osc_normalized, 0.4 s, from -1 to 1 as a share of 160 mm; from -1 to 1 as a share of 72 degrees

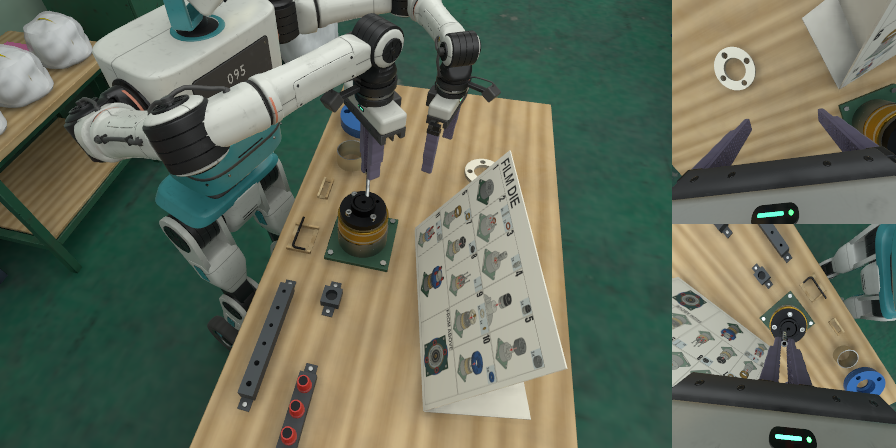R 440 32 246, 0 0 -100, -89 46 -1, 11. L 480 281 128, 0 0 -100, 10 -100 0, 124. Base. Camera 734 -472 824, -37 49 -79, 82 58 -3

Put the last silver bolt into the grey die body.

[0.012, 0.193, -0.113, -0.004, -0.002, 0.049, 1.00, 0.000, 0.000, 0.000, 0.000, 0.000, 0.000, -0.94, 0.000, 0.000, 0.000]
